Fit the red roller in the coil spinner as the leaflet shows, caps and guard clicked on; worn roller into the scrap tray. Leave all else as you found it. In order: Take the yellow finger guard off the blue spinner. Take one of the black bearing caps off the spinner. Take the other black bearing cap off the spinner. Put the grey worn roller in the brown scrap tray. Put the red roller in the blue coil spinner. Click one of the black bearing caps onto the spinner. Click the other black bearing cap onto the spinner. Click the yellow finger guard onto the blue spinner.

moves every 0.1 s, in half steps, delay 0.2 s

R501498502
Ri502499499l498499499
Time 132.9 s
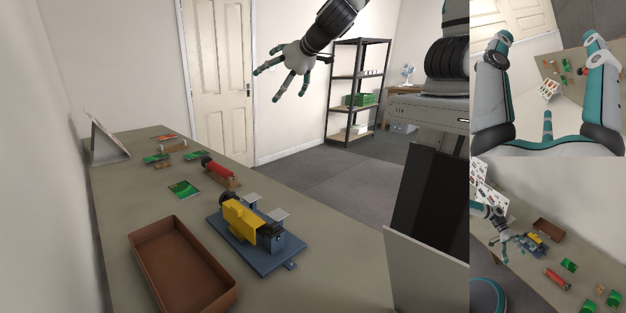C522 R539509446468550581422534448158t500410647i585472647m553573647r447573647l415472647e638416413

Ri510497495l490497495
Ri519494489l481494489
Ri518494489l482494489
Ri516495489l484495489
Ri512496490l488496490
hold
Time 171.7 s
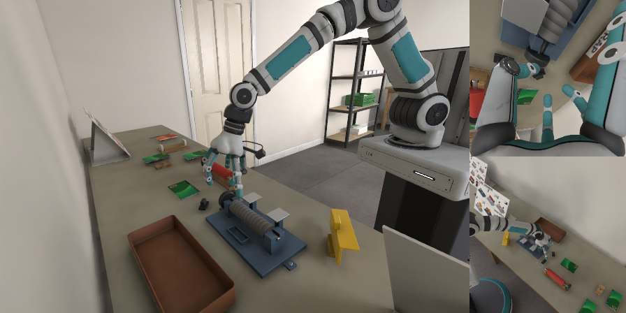C522 R487577395467594489408465484056t500464647i613463629m521529646r479529646l389464631e592467415

R581502450500470515500
R575518447499468512500
R566534444498468510500
R535548453499472506500
R505558464499478504500
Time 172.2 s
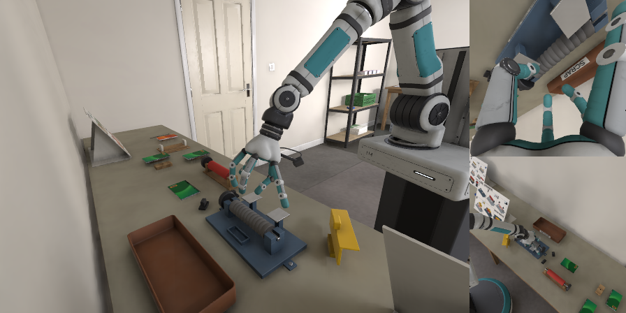C522 R507579381458588477422452460056t500464647i613463629m521529646r479529646l389464631e608458415

R487554476500488502500
R485540486t500502500m499499500r501499500l499499498
R487526493t500505500m497496500r503496500
R491518496
R497510497t500505500r503496500
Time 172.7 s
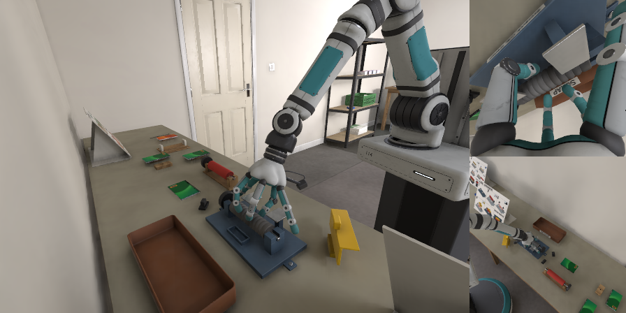C522 R507593372459587472429450450053t500466647i613463629m520528646r480528646l390464632e599464410

R500502500t500505500m497496500r503496500
Rt500505500r503496500l496499496
Rt500505500m501500500r499500500
Rt500507497i499500501m496495497r504494497l496499497
Rt500520489i497501503m489484491r511484491l499500499
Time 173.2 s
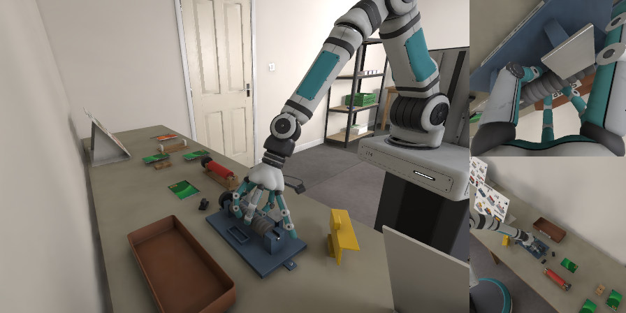C522 R506594372459587472429450450043t500472647i613463629m518525647r482525647l391464633e598464409

Rt500531479i494502505m482475483r518474483l502501502
Rt500533476i493502506m481473481r519473480l506502505
Rt500533477i494502505r518473481l506502505
Rt500533477i494502505l506502505
R501494502i494502505m484473482l506502505
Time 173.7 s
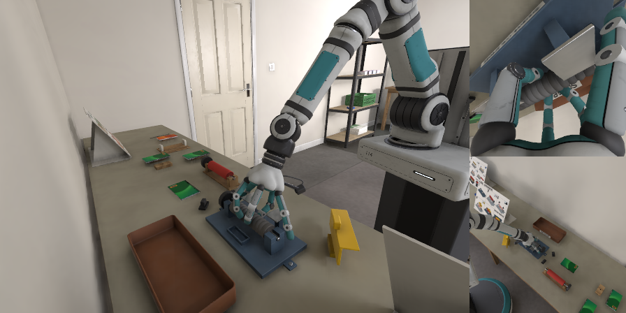C522 R506595372459587472429450450038t500475645i606465635m515523645r485523646l394466636e597465409

Ri494502504l506502504
R501494502l504501503
hold
Ri495501503r516473482l504501503
Ri494502504l503501502
R502490500
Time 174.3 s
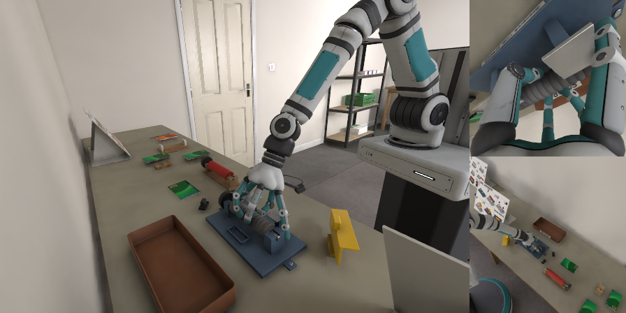C522 R506594372459587472429450450038t500475646i600468640m515523645r485523646l397467638e598464410

R502478500
R502460500
R500442500
R481440487502498499500
R451450465506498493500m485473483r516472482
R426464450511498490500
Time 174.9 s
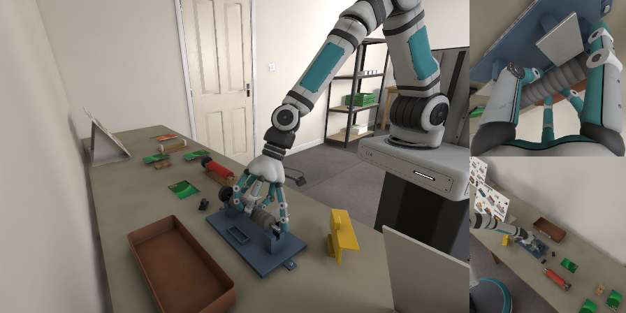C522 R506587372459587472429450450038t500475646i595468643m515523645r484523646l403468642e602462411

R415478444511498488500
R414488441511498490500
R414492439510496492500
R418494442510496492500m486472483r516472481
R424498448508498492500
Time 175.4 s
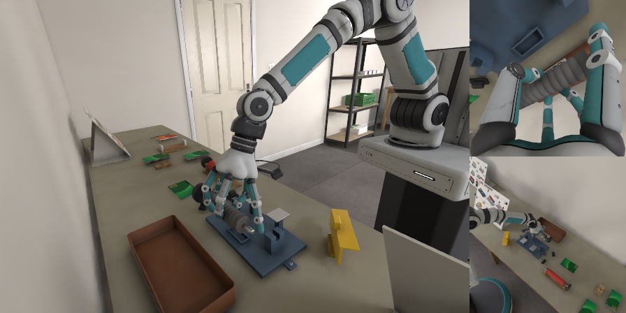C522 R485580357469593479426463444038t500475646i594469643m515523645r484523646l403469642e586475401

R431500454506498493500
R442500461505498495500
R453502467505498497500
R458504471505498497500
R465510477505498497500
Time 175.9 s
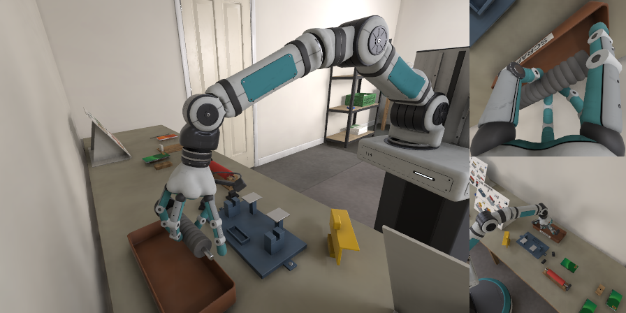C522 R467581344478596486425474440038t500474646i594469643m515523645r484523646l403469642e571498392

R473514483
R486508490502500500500
Rm487472483
hold
hold
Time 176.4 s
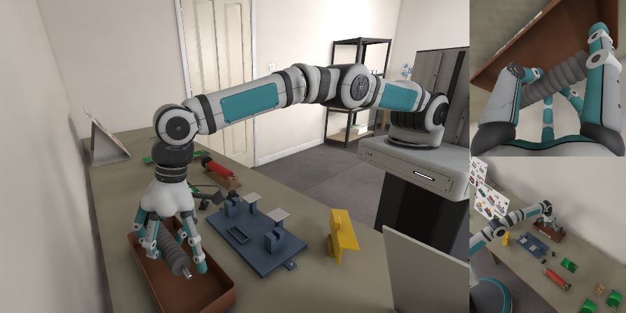C522 R459585339481597489424478438038t500474646i594469643m515523645r484523646l403469642e565516388

R501496502
hold
R503500505
R504512507498502500500m487472483r514471481
R504526507
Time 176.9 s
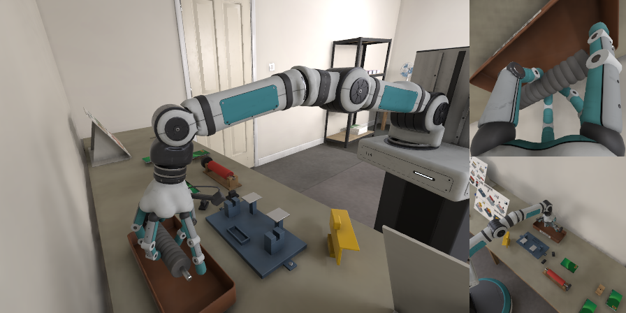C522 R459585339480597489425478438038t500474646i594469643m516523645r485523646l403469642e565516388

R503538505500502500500
R503540503
R503536503
R503530503t500524486m490482490r510481489l498499499
R503524503t500506497m498495498r502495498l499500500
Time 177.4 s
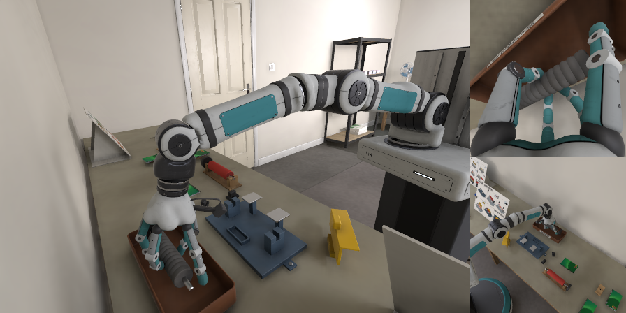C522 R459593339481597489424478439038t500474646i594469643m516523645r485523646l403469642e564518388

R501516502t500499500m501500500r500501500
Rm501501500r500501500l501500501
Rt500501500r499501500
R503496503t500501499m500501500
Rt500497499i502499499m502503500r497502500l497499498
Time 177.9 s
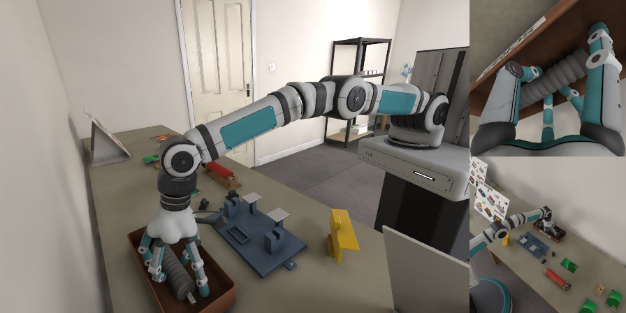C522 R459600339480597489424478439042t500471647i594469643m517524646r484524646l404469643e564521388

Rt500493499i509497494m505505500r495505500l492497494
Rt500492500i513496490m505505500r494506500l492497494
Rt500496501i512496491m503503501r497503500l492498494
Ri510497492m501501501l491497493
Ri507498494l491497493
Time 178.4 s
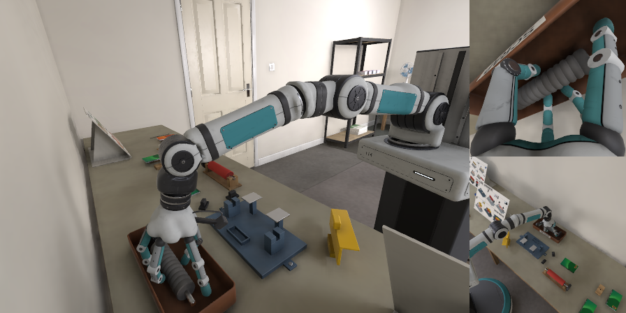C522 R459600339480597489424478439056t500464646i603467637m521529646r479529646l397466638e564520388

Ri505498496
hold
R503500503
Rl498500498
hold
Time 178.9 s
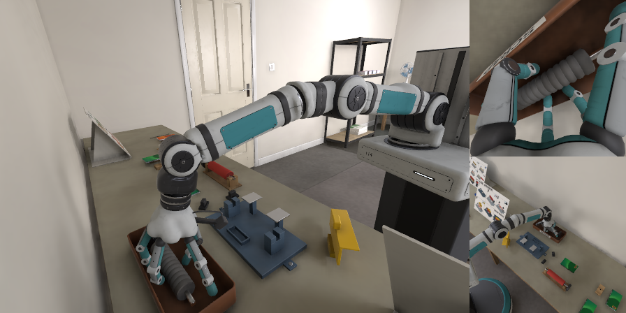C522 R459600340480597489424478439056t500464647i612463630m521530647r479529646l389464631e564520388

Rl498499498
Rl497499497
R505486503
R507472506t500499500l498500498
R512450509498500501500t500496500m502503500r498503500
R517436515t500492500m504506500r496506500l498499498
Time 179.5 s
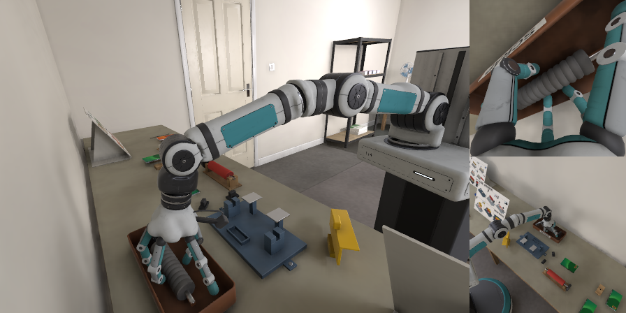C522 R460598340480597489424478439056t500464647i613463629m521529647r479529646l388464630e564518388

R519434538498500501500
R522444569497502503500
R524456593495502505500l499500499
R525466599495500505500
R522474600495500503500
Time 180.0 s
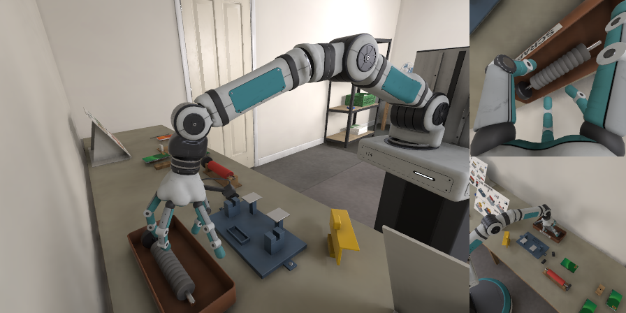C522 R464584350478597487424474441071t500456647i613463629m525535647r475535646l387463629e569500393

R522478602497502503500
R521482604497502505500
R521484604495500505500
R521486604495500505500
R521490604497502505500
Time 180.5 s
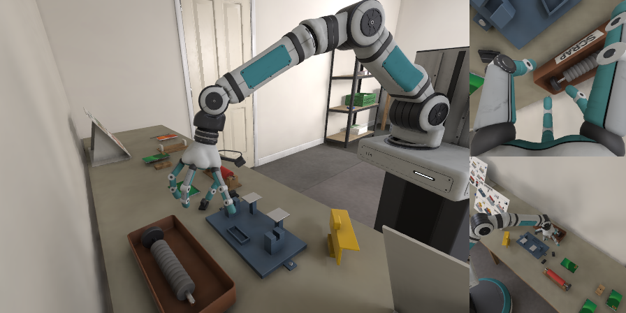C522 R471578380472594482425467443071t500456647i613463629m525535647r475535646l387464629e580478410

R522490602497502503500
R520492602495500503500
R519492604495500505500
R519494604497502505500
R521496604497502505500
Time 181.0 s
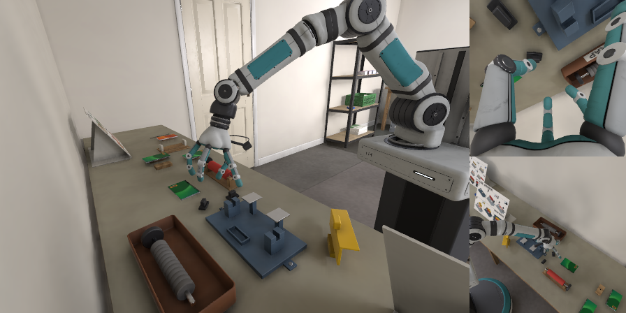C522 R475576405469592478426462445071t500456647i613463629m525535647r475535646l387464629e585472420

R522498602495502505500
R520500602495500505500
R520500602497500505500
R519504604497502505500
R520506602495502505500
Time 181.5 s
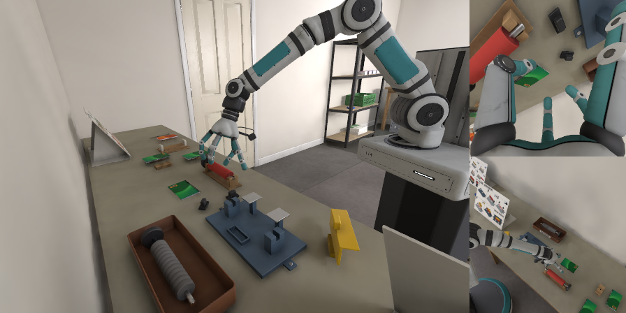C522 R480575433464590474428455447071t500456647i613463629m525535647r475535646l387464629e590469432

R519510596495502503500
R518514585497502503500
R513516563497500503500
R510514542
R507508522500500502500
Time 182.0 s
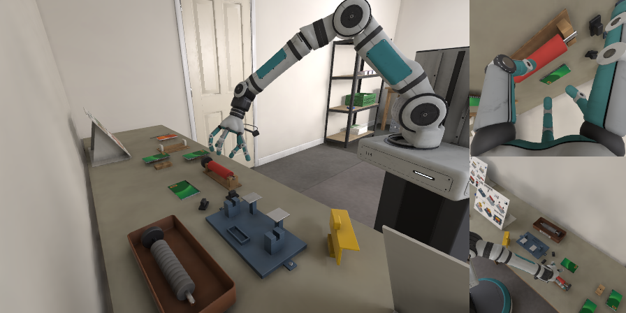C522 R485578458460587471429451450071t500456647i613463629m525535647r475535646l387464629e591471443

hold
hold
R502498499
hold
hold
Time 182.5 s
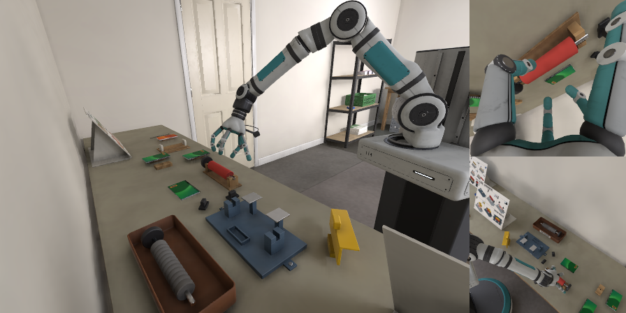C522 R485580462459586470430449450071t500456647i613463629m525535647r475535646l387464629e590472446

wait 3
R500498498
hold
R502498499
hold
hold
R502512499
R501532496500502500500
R498550491502504499500
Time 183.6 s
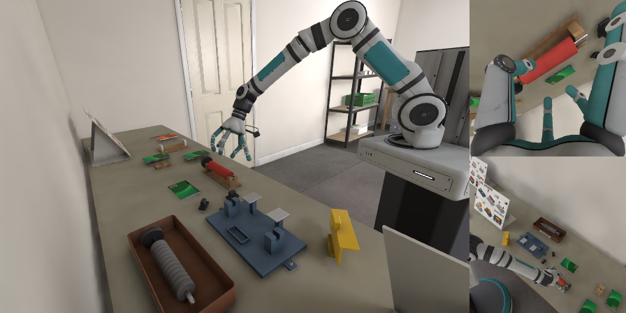C522 R485580462459586470430449450071t500456647i613463629m525535647r475535646l387464629e590472446

R494560490
R491554487
R488540489t500502500m499498500r501499500
R488526491t500505500m497495500r502496500
R492518492t500505500
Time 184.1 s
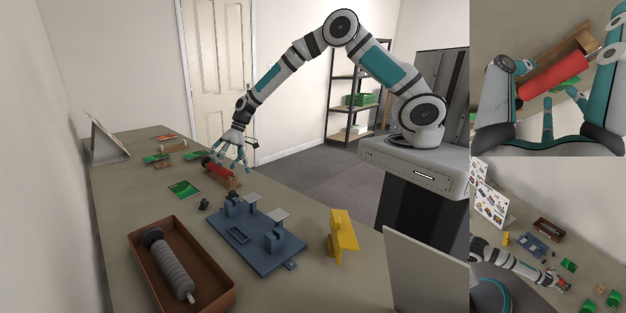C522 R484593460459587472428451451071t500456647i613463629m525535647r475535646l387464629e585477447

R497510495t500505500m500499500r502496500
Rt500505500r499500500
Rt500505500
Rt500505500
Rt500505500
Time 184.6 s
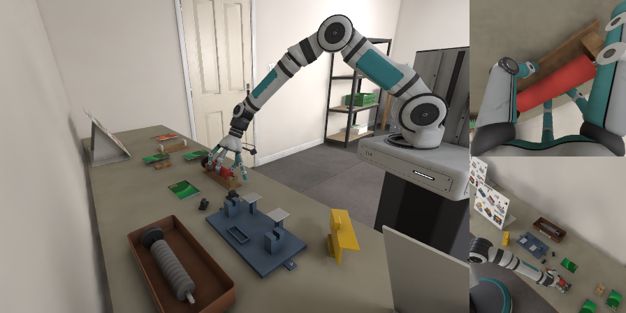C522 R481598458459587472428450451064t500463647i613463629m524534647r476534647l387464629e582480447

Rt500505500
Rt500505500
Rt500505500
Rt500505500
Rt500505500
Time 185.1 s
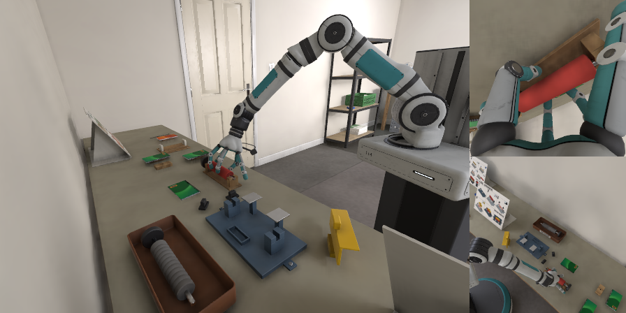C522 R482598459459587472428450451060t500471647i613463629m524534647r475535647l387464629e582480447

Rt500505500
Rt500505500
Rt500505500
Rt500505500
Rt500505500
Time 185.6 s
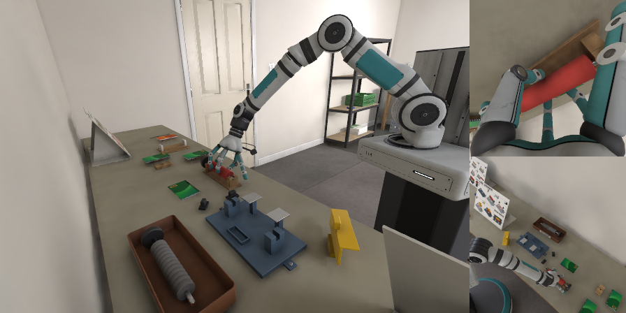C522 R482598459459587472428450451055t500479647i613463629m524534647r475535647l387464629e582480447

hold
Rt500513492i498501502m492488495r508489496l503501502
Rt500525482i495502504m484477489r516478490l506501505
Rt500533472i494502505m479469483r521470484l506502505
Rt500532474i494502505r519471485l506502505
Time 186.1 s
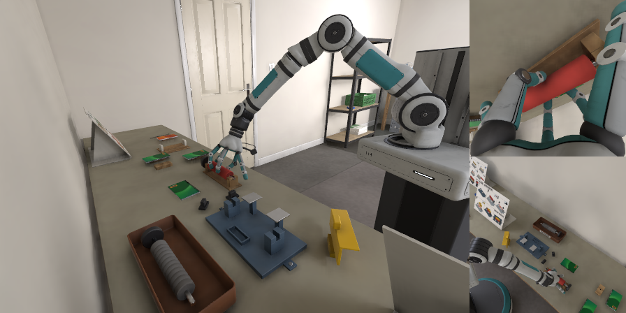C522 R482598459459587472428450451052t500483647i612463630m524534647r475535647l388464630e582480447

Ri494502505l506502505
Ri494502505m482471484l506502505
Ri494502504r517471485l506502504
Ri494502504l506502504
Ri494502504m483470484l507502504
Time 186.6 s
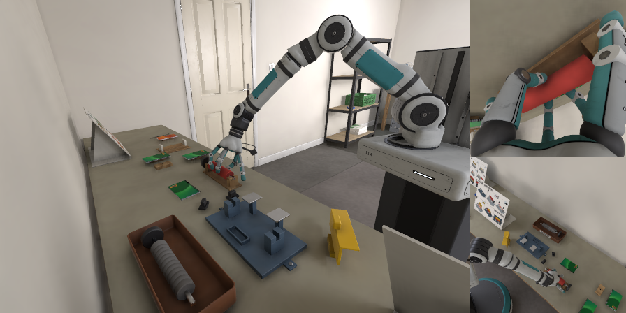C522 R482598459459587472428451451047t500485645i604466637m521533646r478533646l396466637e582480447

R502494500i493502504l507502504
Rl507502504
Rl506502503
Ri496501502r516471485l505502502
hold
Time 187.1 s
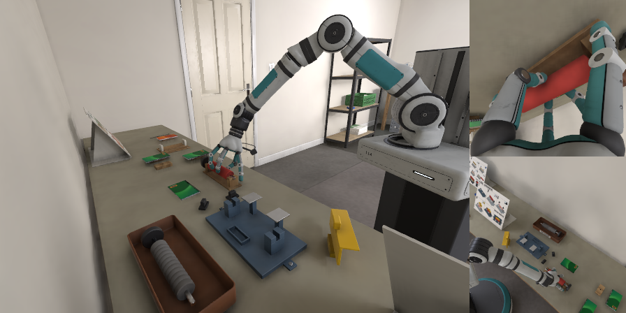C522 R482598459459587472428451451047t500484645i594469643m521533646r478533646l406469643e582480447

R502488500i496501502
R502476500
R503458495
R506442485500500498500
R514438462503500497500m485470485
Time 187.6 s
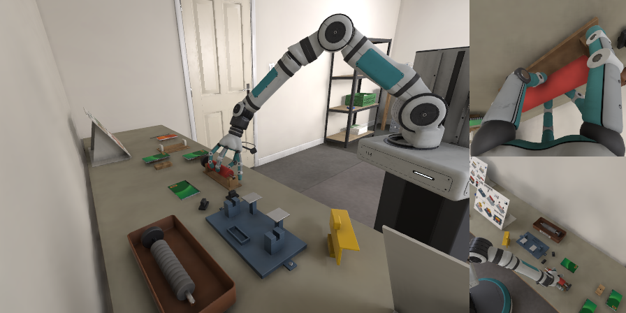C522 R481596459459587472428451451047t500484645i590470645m521533646r477533646l411471645e583479447

R521450433505500495500
R527464410506500493500
R528474404506500493500
R530478405506500493500
R530482405504498493500
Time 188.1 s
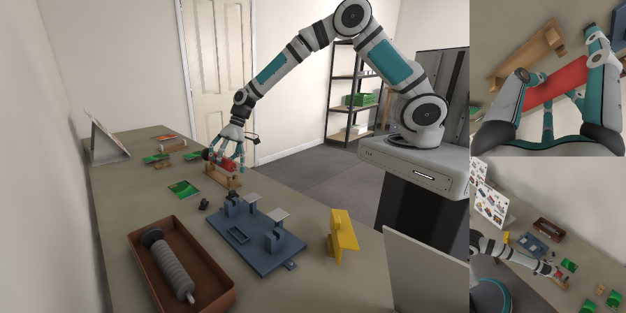C522 R485584445463589475426455450047t500484645i589471645m521532646r477532646l411471645e590470438

R531484403504498493500
R531488403504500493500
R531490403506500493500m485469485r516471485
R530492405506498491500
R530492405504498493500
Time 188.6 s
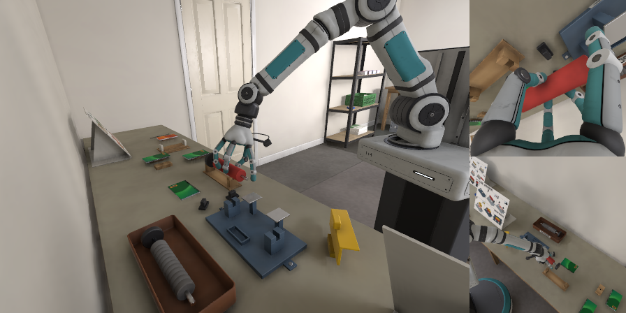C522 R493580419469593479424462448047t500484645i589471645m521532646r477532646l411471645e597464426

R530496405504500493500
R530498405504500493500
R530502405504500493500
R529508410504500493500
R526514420504498493500m486469485r515471485
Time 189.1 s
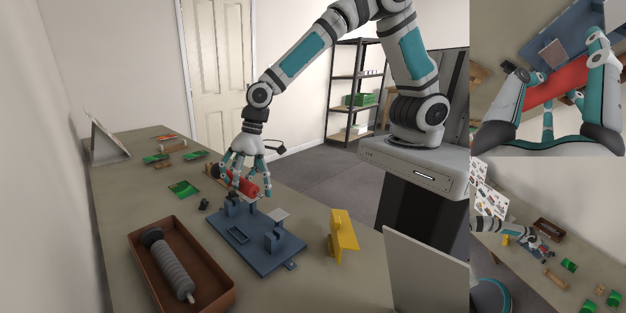C522 R501580392476596484421471446047t500484646i589471645m521532646r478532646l411471645e600462416

R519516441503498495500
R511518464
R506512485500500498500
R503504497
hold
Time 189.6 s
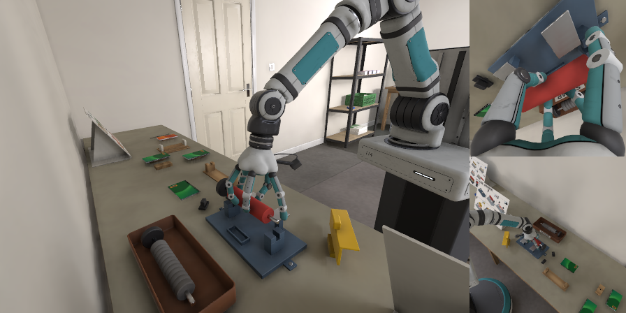C522 R507585373481597487420477444047t500484646i589471645m522532646r478532646l411471645e598465408

R501496502500500502500r514470485
hold
hold
hold
hold
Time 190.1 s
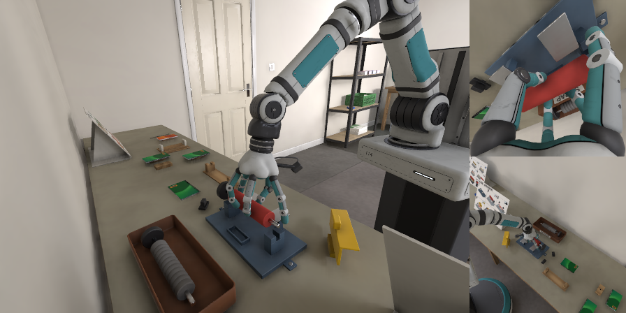C522 R507586373482598487420478444047t500483646i589471645m522532646r477532646l411471645e597465407

hold
Rm487469485r514470485
R501498504
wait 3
R505508503503500503500
R507522504505502505500
R506530501
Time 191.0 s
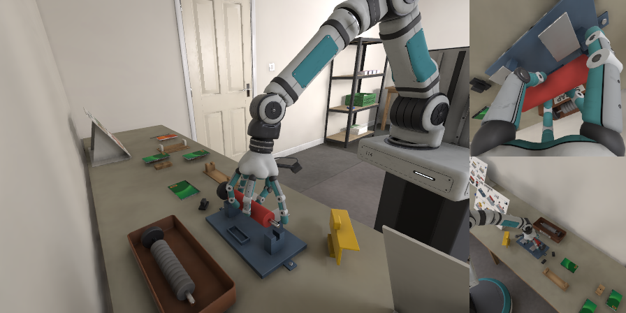C522 R507586373482597488420478444047t500483646i589471645m522531646r478532646l411471645e597465407

R501530502t500526482m490476490r510477490
R501526502t500510495m497491498r503492498
R501518502t500499500m500500501r500501500
R503508503m500501500r500501500
Rm501501500r500501500
